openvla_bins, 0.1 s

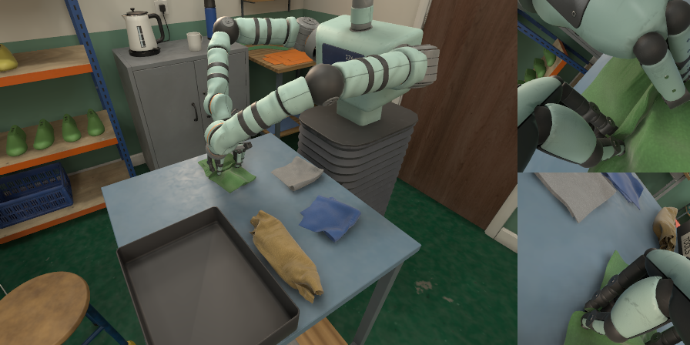R -68 -30 973, 1 80 60, 53 51 -68, 1, tips 13 27 104, 17 40 105, 1 42 105. L -135 -6 942, 1 79 61, 52 51 -68, 0, tips 13 -29 105, 18 -40 105, 2 -40 105. Base. Camera 576, -1 -80 -60

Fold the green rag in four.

128 127 127 128 128 128 0 128 128 128 128 128 128 128 128 128 128 128 128 128 128 128 0 128 128 128 128 128 128 128 128 128 128 128 128
